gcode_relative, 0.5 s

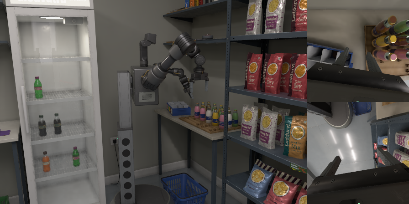R 399 -289 1203, -1 0 -100, 96 28 -1, 110. L 601 571 991, 43 1 -90, 1 -100 -1, 52. Base. Camera -184 -2096 1499, 14 97 -20, 99 -15 -2

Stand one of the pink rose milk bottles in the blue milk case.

T2 G91 G1 X11.7 Y-111.3 Z6.4 A-0.1 B-16.0 C0.4 S52.5
